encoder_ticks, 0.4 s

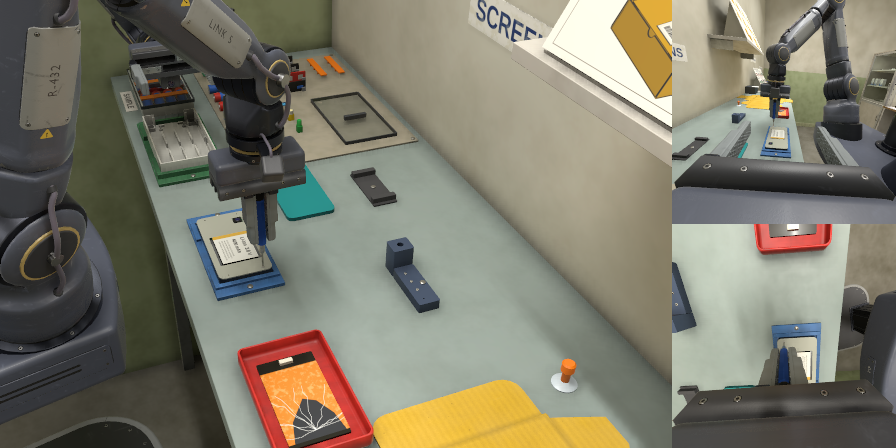R joints -17 13 -12 126 -25 46 124, 342 -207 77, 0 0 -100, -98 19 0, 12. L joints 20 37 2 110 53 89 -147, 371 100 164, -20 -98 0, -98 20 0, 94. Torso joints 498. Base. Camera -14 -908 640, 46 68 -58, 83 -55 1
1860,2193,1916,3478,1768,2574,3457,12,2279,2473,2068,3294,2651,3056,371,94,498,0,0,2048

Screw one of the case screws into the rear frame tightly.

1843,2195,1897,3477,1775,2574,3578,0,2279,2473,2068,3294,2651,3056,371,94,498,0,0,2048
